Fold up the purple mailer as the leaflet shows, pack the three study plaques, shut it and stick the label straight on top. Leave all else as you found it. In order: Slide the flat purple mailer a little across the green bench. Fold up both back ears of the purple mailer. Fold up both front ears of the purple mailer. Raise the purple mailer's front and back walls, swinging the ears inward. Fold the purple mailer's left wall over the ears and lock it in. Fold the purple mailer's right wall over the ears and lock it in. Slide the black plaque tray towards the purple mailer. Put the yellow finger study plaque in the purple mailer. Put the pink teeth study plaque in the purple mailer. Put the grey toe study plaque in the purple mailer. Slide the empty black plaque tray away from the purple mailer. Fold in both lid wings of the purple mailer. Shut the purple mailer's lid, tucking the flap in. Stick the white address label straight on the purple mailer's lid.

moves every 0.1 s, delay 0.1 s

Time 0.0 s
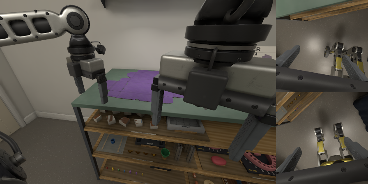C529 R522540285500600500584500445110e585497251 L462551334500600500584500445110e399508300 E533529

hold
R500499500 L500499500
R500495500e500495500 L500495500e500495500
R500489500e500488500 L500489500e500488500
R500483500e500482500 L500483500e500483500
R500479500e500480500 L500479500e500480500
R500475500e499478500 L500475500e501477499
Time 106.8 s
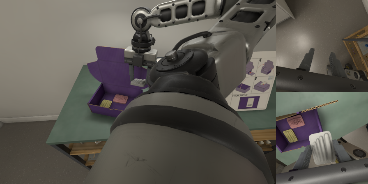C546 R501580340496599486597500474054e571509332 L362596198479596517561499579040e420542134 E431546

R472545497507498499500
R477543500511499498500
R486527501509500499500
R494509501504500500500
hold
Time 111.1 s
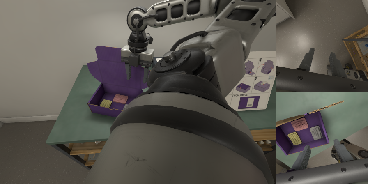C546 R502577344496600491594501467060e572507330 L362596198479596517561499579040e420542134 E431546

R545487523500515499500
R540498532500517500500
R533509539499517500503
R524519543499518500500
R516526544499518500500
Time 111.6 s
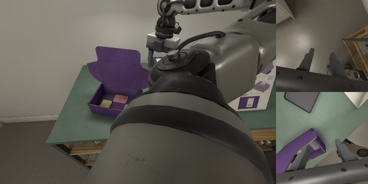C546 R524572357493599492582501443066e581505315 L362596198479596517561499579040e420542134 E431546

R508533542500519499500
R501539539501519498504e486514530
R494544533502519497500e483516531
R487546528503518497500
R482547522504518496500
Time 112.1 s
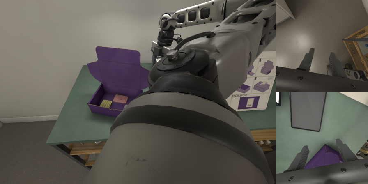C546 R527590378492600494558499418070e574511328 L362596198479596517561499579040e420542134 E431546

R478548516504517494500
R474548510504516493500
R473545505503514493500
R482528501502509496500
R493510500
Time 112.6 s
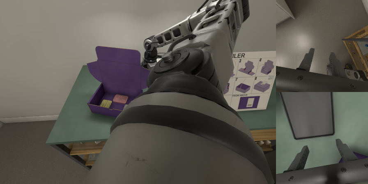C546 R516614385502600500531499405070e559519345 L362596198479596517561499579040e420542134 E431546

hold
R499500499
R499503500
R498515504501502498500
R497526507501504496500
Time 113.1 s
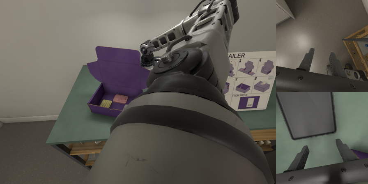C546 R515617386503600501528500404070e557521346 L362596198479596517561499579040e420542134 E431546

R498526505501503496500
R502518502501501497500
R508509501501500498500
R514503502501500498500
R522500503501499498500
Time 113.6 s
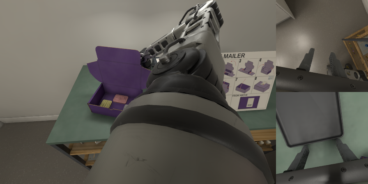C546 R515628388509600502525500403070e551526350 L362596198479596517561499579040e420542134 E431546

R527499503501498498500
R533499505500498498500
R537499507500498497500e510495494
R541500510501498496500
R540500511501499496500
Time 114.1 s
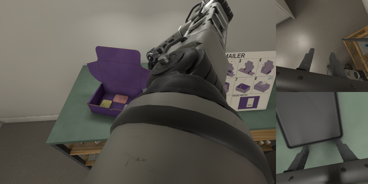C546 R531627390513599504527500404070e555522348 L362596198479596517561499579040e420542134 E431546

R541500512501500497500
R540499512501500498500
R540499512501500498500
R539500511
R536500512500501500500
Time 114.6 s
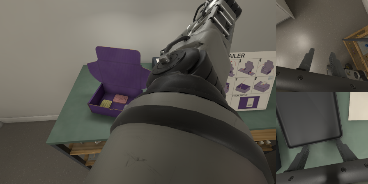C546 R552627396518598505528500404070e558521346 L362596198479596517561499579040e420542134 E431546

R533500513500503500500
R529500514500505500500
R526500515500506500500
R522500515500507499500
R519501515500508499500
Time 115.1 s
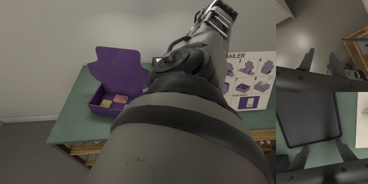C546 R569627403518598504522500402070e557525347 L362596198479596517561499579040e420542134 E431546

R516501512500508501500
R512500511500506502500
R508499508500504501500
R504499505
R499496501501501500500
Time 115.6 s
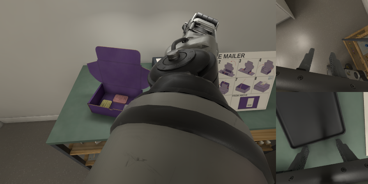C546 R576627409517599501510500401070e550533351 L362596198479596517561499579040e420542134 E431546

R493490497500501500500
R493477491e520474488
R493467488e524467484
R496473492e516474487
R498490497
